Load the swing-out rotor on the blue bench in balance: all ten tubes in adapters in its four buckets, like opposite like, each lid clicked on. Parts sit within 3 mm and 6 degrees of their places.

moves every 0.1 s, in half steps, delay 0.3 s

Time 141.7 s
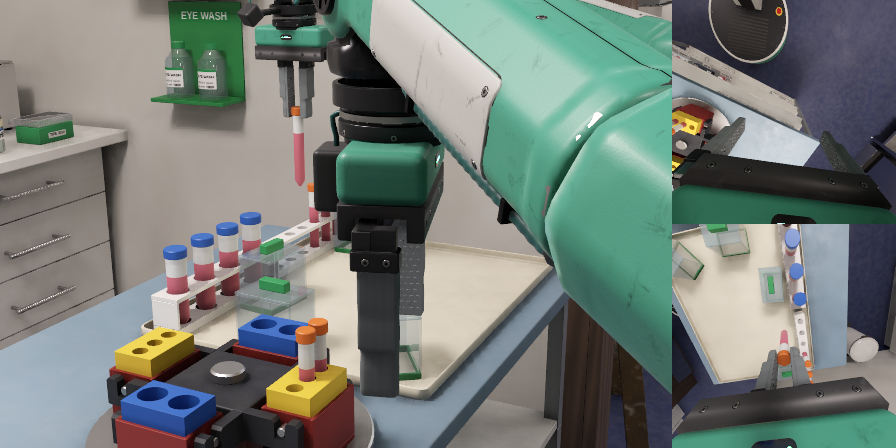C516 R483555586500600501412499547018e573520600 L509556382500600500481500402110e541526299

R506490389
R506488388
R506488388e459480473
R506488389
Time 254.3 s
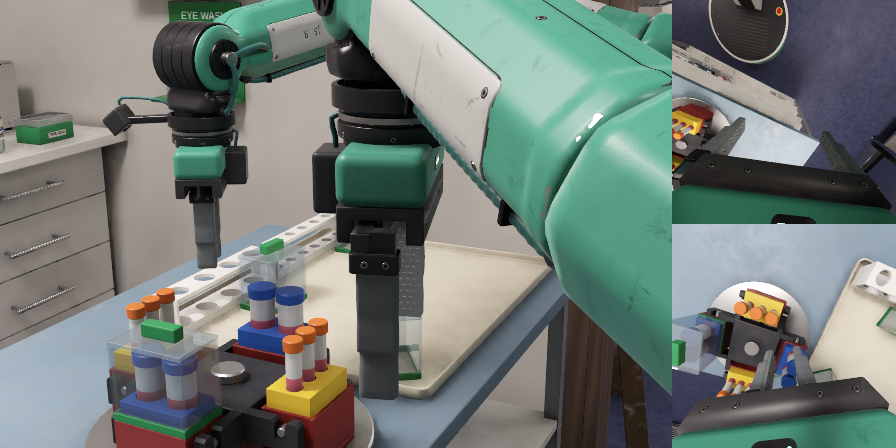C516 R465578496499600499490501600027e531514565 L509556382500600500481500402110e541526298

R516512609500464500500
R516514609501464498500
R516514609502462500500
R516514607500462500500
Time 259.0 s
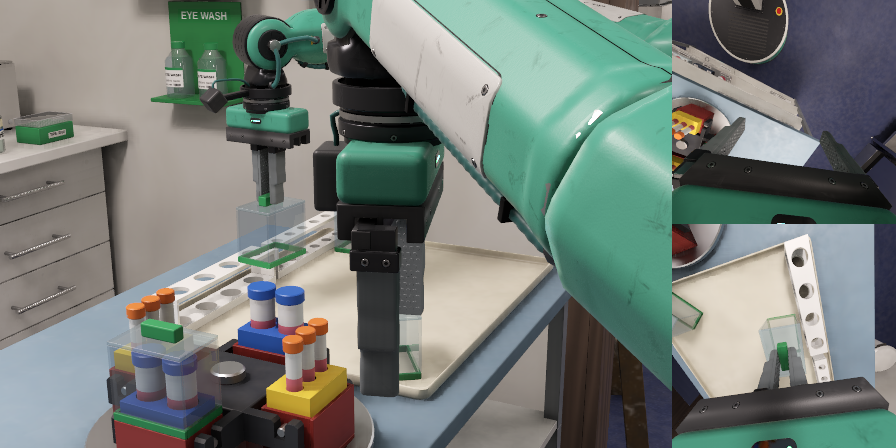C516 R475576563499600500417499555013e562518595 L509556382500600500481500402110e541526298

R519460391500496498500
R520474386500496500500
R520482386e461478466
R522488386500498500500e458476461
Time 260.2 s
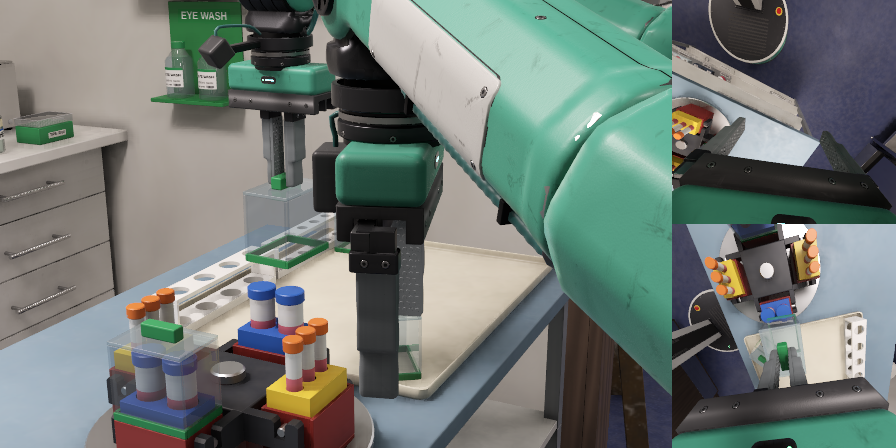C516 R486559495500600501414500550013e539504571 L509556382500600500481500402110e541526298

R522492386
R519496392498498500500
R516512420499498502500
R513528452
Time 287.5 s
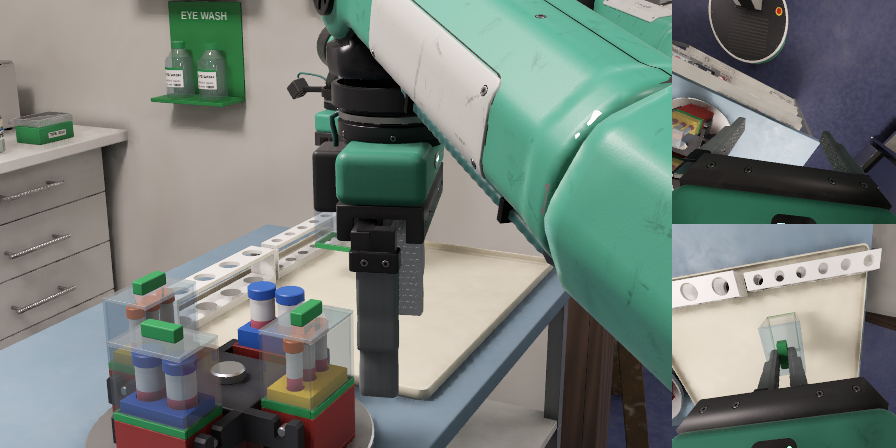C516 R500584587500600500545500590013e589521606 L509556382500600500481500402110e541526299

R481466387500500500500e438470474
R481468387e435472470
R480468390e432470465
R480466392500502500500e433468461
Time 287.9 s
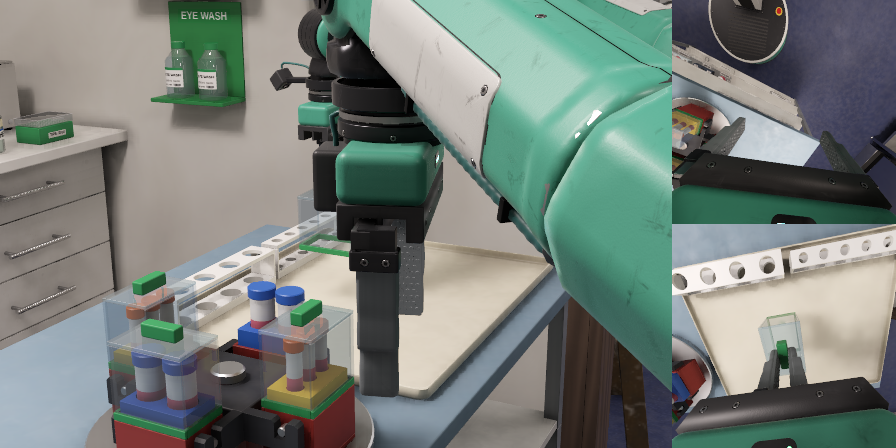C516 R496578564500600500545500589013e578515601 L509556382500600500481500402110e541526299

R482466389e431466455
R482468389e431470451
R482468389e432470447
R482468389e432470440
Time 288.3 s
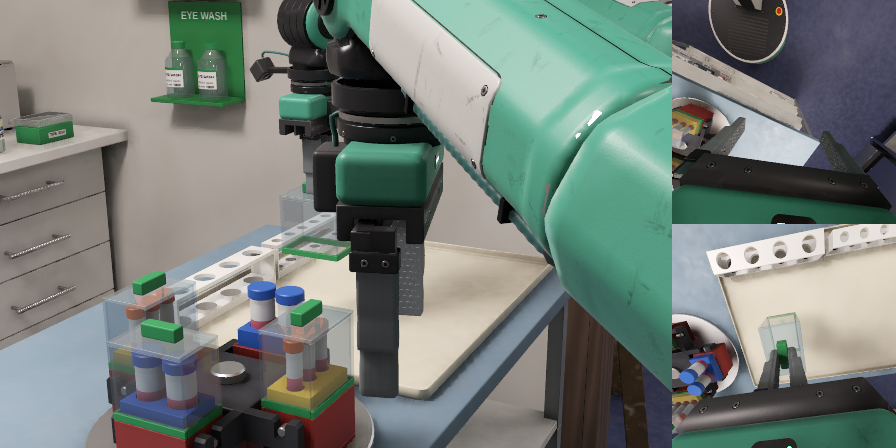C516 R491571541500600500546500589013e565508593 L509556382500600500481500402110e541526299

R482466389499502502500e435468435
R482466389
R482468391
R483474397
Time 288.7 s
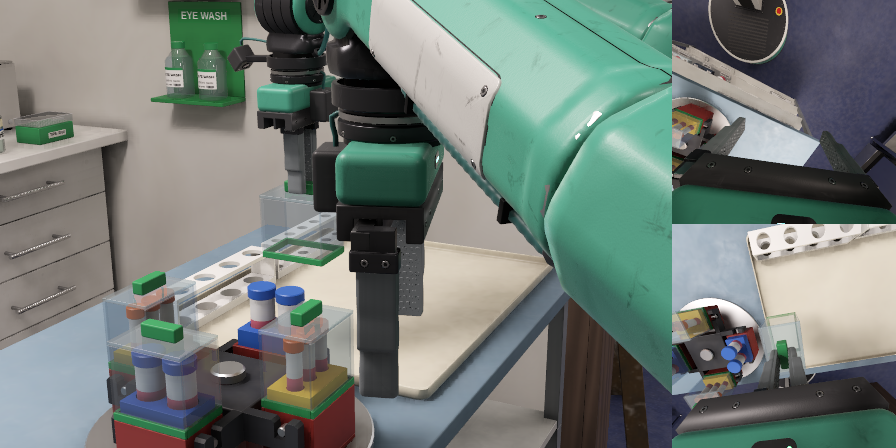C516 R487565518501600500546499589013e551501581 L509556382500600500481500402110e541526299

R487496421
R494516450
R499520478
R501510494
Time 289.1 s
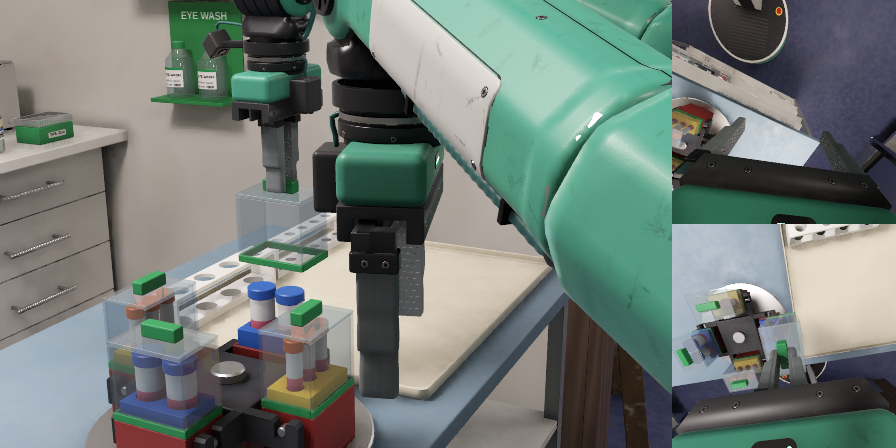C516 R483559496500600500547500588013e539497567 L509556382500600500481500402110e541526298

hold
hold
hold
hold
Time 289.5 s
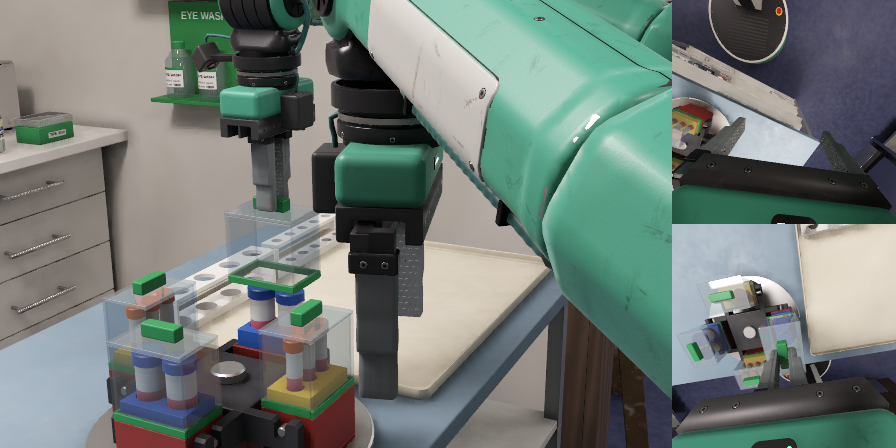C516 R482563491500600500547500588013e537498565 L509556382500600500481500402110e541526299

hold
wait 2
R503498503
R503498505
hold
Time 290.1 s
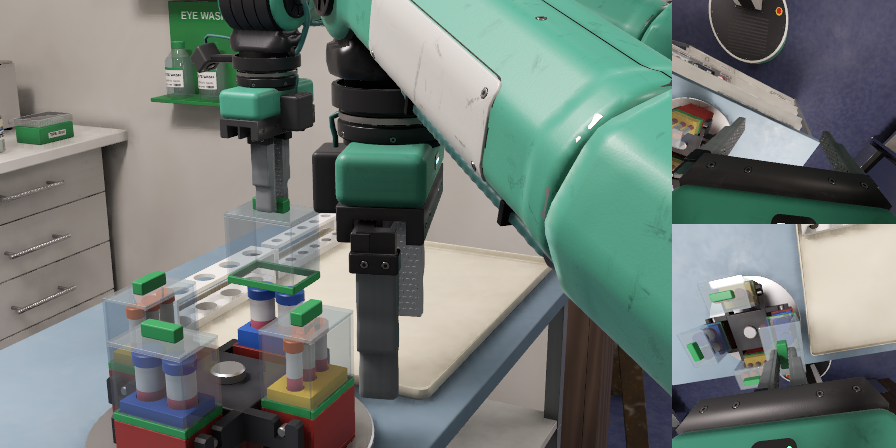C516 R482563491500600500547500588013e537498565 L509556382500600500481500402110e541526298

hold
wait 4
R504502501
R506508501498498500500
R506514501
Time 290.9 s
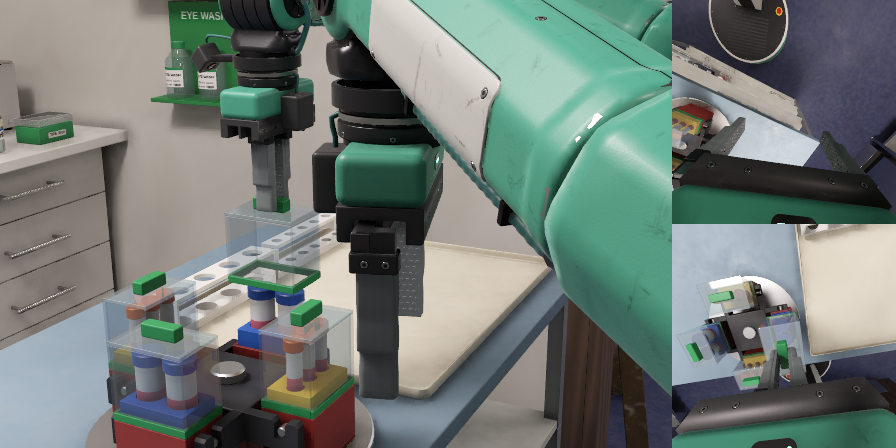C516 R482563491500600500547500588013e537498565 L509556382500600500481500402110e541526298

R504514501
hold
R502502501
hold
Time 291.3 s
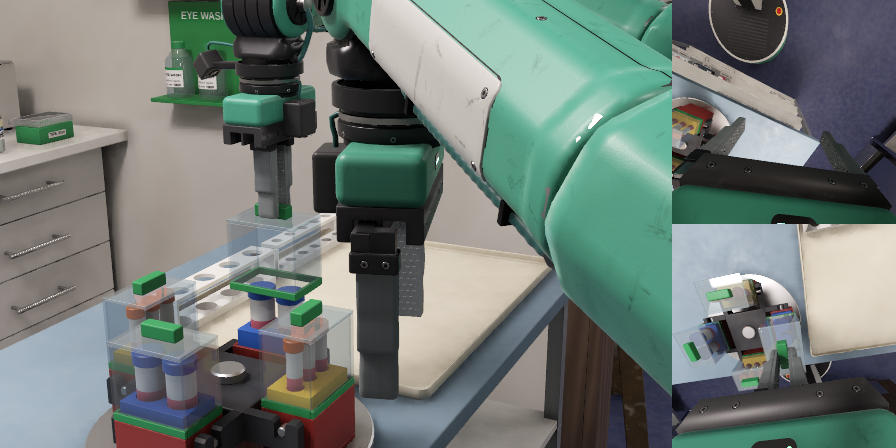C516 R482566491500600499546501589013e537500566 L509556382500600500481500402110e541526298

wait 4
R502516501
R502534501e494512499
R502544501
R501540504
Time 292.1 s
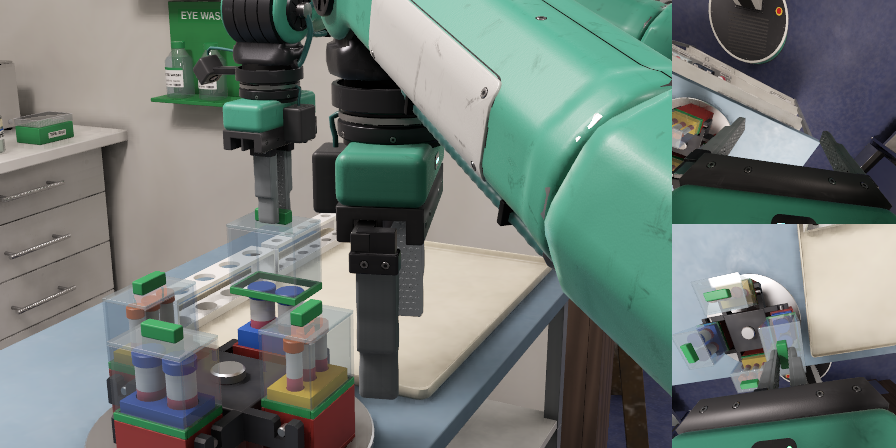C516 R482567491500600499546501589013e537501566 L509556382500600500481500402110e541526298

R502532501
R502522501
R502510501
hold
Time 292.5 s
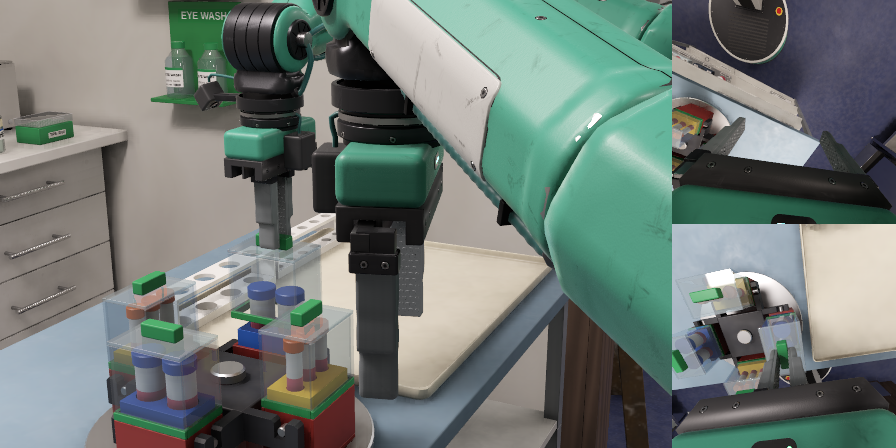C516 R482575491500600499546501589013e535504566 L508556382500600500481500402110e541526298

hold
R502510501499500502500
R502520501
R503524503
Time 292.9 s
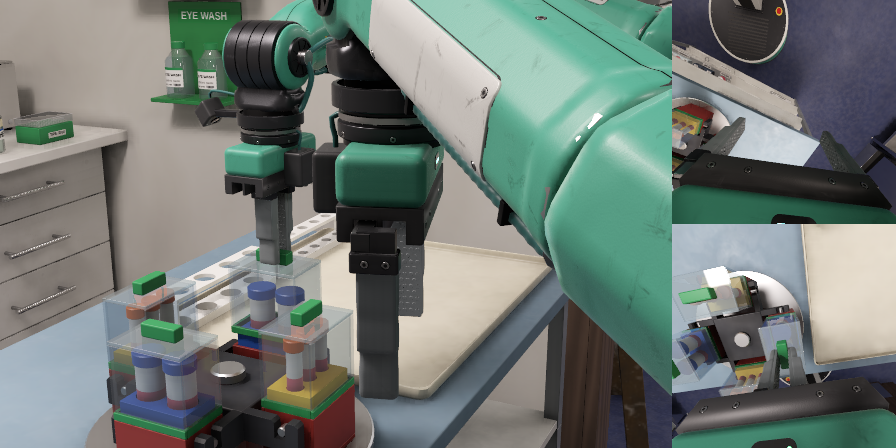C516 R482577491500600499546501589013e535505566 L509556382500600500481500402110e541526298

R502522501
R502520501
R502526501
R502528501
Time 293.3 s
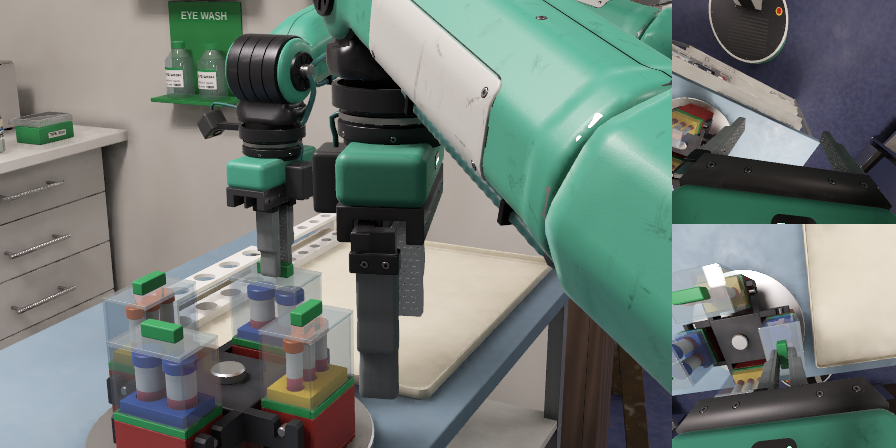C516 R482581491499600499546502589013e534507566 L509556382500600500481500402110e541526298

hold
hold
R502518501
R502510501
R502502501500500500500
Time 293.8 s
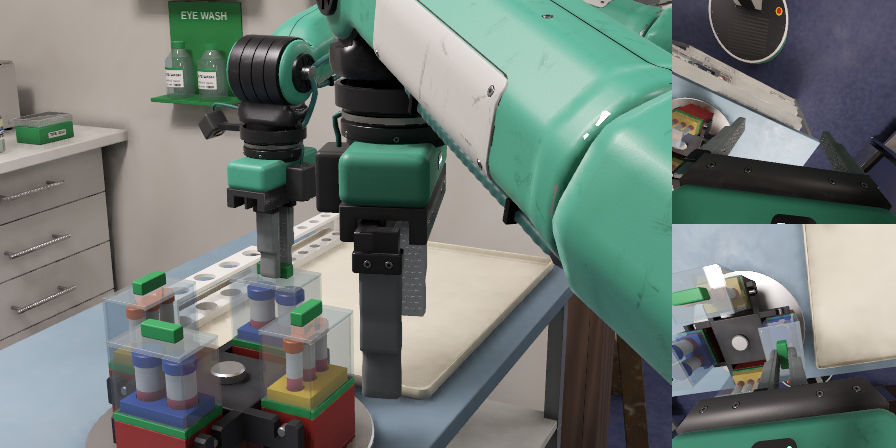C516 R482581491498600499547502588013e534507566 L509556382500600500481500402110e540526299

R504496501
R504494501
hold
hold
R502496501
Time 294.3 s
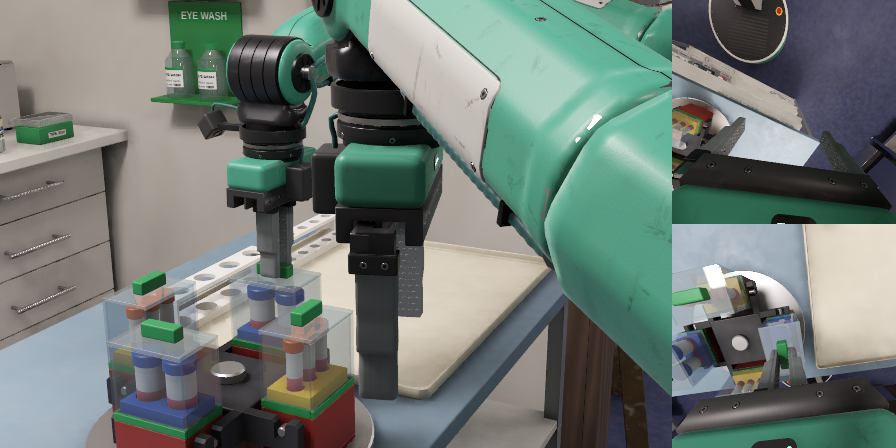C516 R482581491498600499547502588013e534507567 L508556382500600500481500402110e541526299

R502498501500500500511
hold
hold
hold
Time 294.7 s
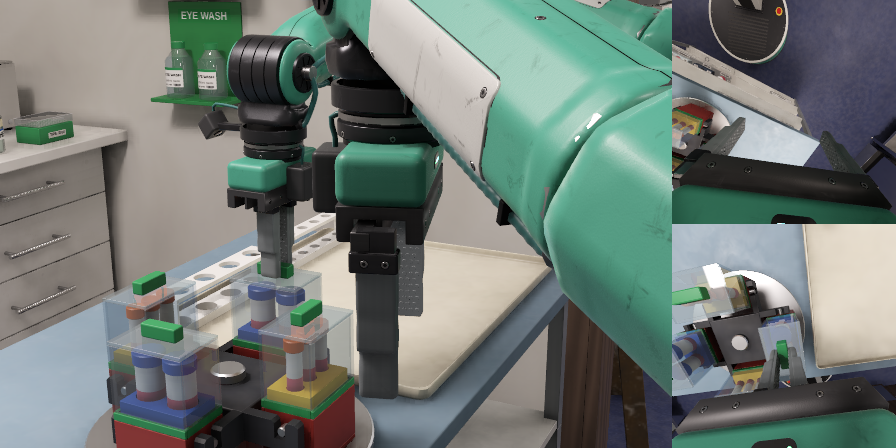C516 R482581491499600499547502588014e534507566 L509556382500600500481500402110e541526298

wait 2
R502474501
R502446501
R502420501e514462499
R507410502498500500509e518458498
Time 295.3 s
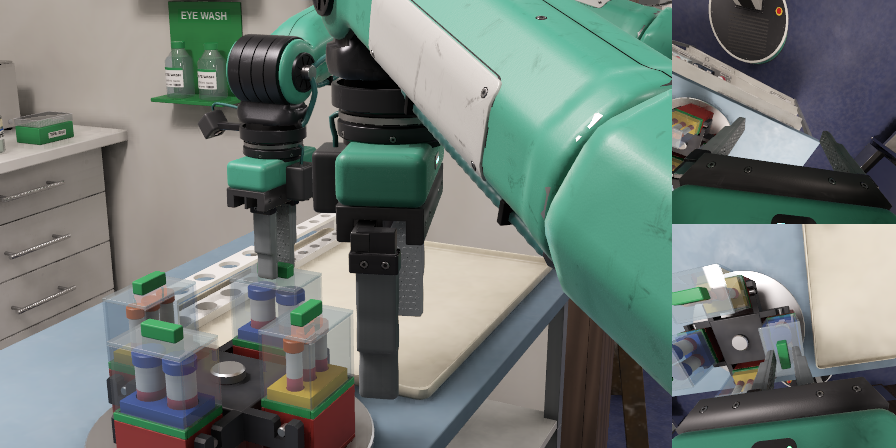C516 R482581491499600499547502588024e535506566 L509556382500600500481500402110e541526298

R514402505
R525408508500500500528
R545420516
R567436521500500500539
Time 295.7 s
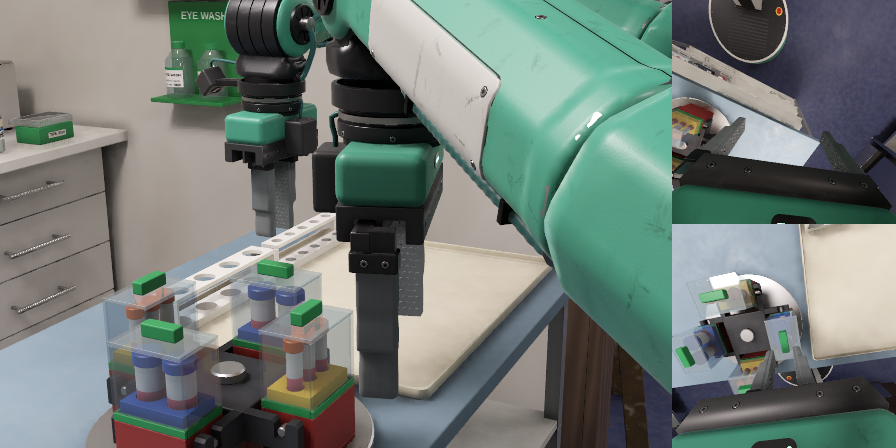C516 R483564491498600498547502588033e539498567 L509556382500600500481500402110e541526298

R582450525
R584460525500500500528
R569470520
R549480515
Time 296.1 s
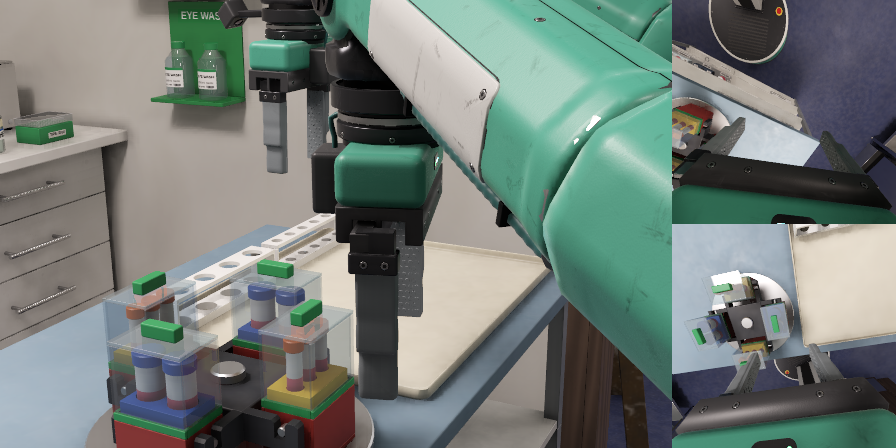C516 R493549494498600498547503588092e548492573 L509556382500600500481500402110e541526298

R529490509e516492508
R515496504
R507498502
hold
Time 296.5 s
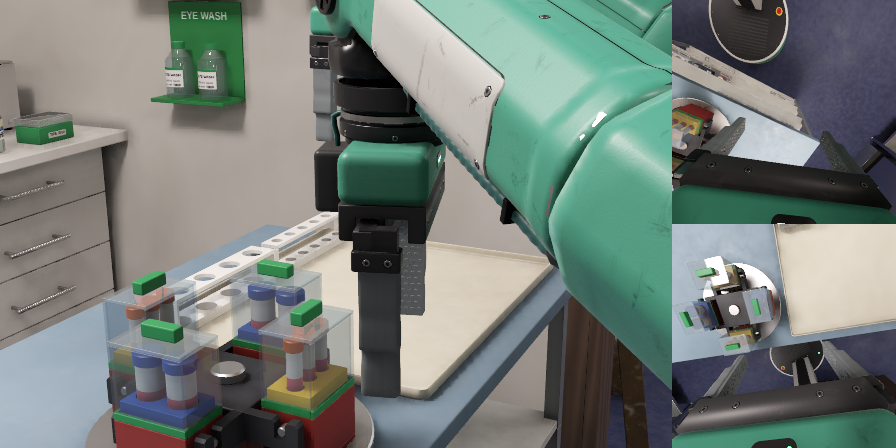C516 R505544498498600498547503588110e555490578 L509556382500600500481500402110e541526298

hold
hold
hold
hold
hold
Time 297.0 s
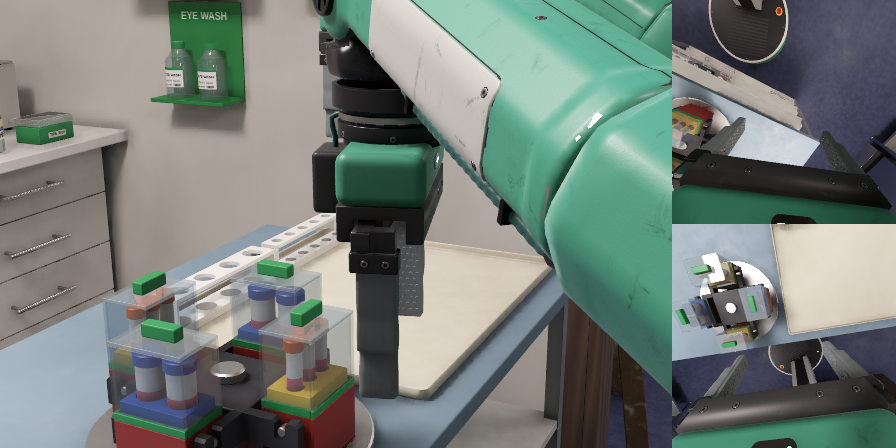C516 R506543498498600498547502588110e556489578 L509556382500600500481500402110e541526299

R502500500
hold
hold
hold
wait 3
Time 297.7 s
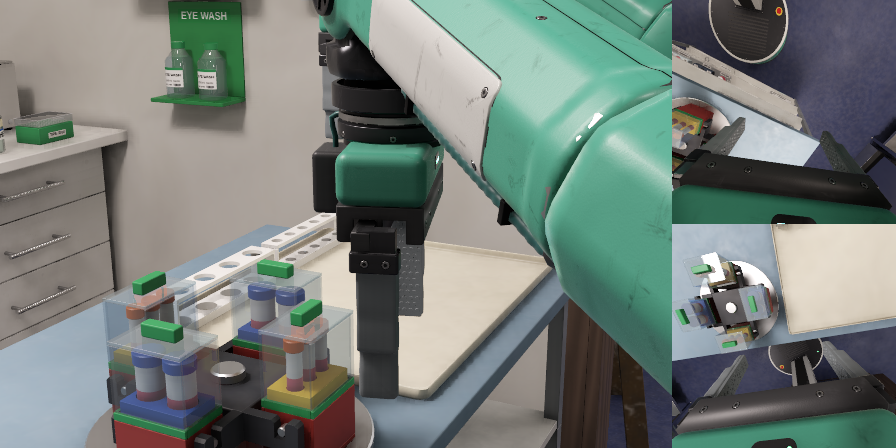C516 R506543498498600498547502588110e555489578 L509556382500600500481500402110e541526298

hold
hold
hold
hold
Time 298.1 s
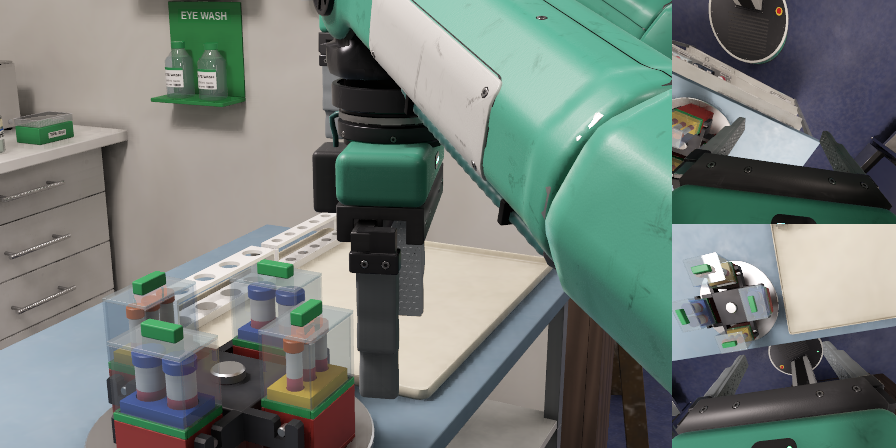C516 R506543498498600498547502588110e555489578 L509556382500600500481500402110e541526298

hold
hold
hold
hold
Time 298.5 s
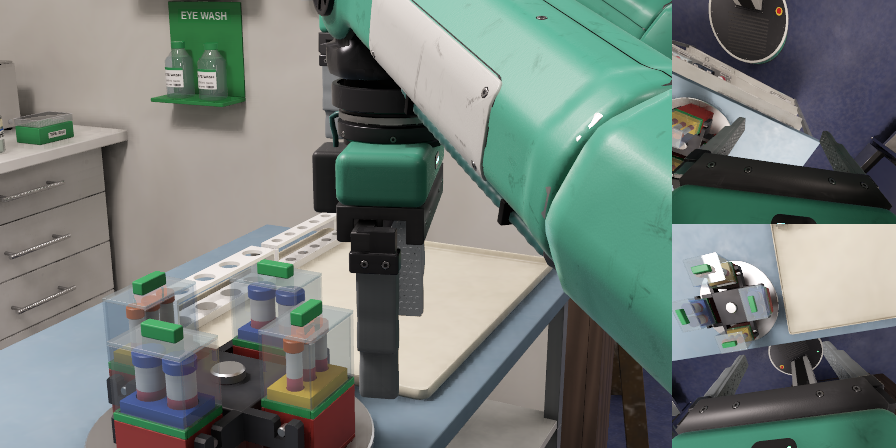C516 R506543498498600498547502588110e555489578 L509556382500600500481500402110e541526298

done
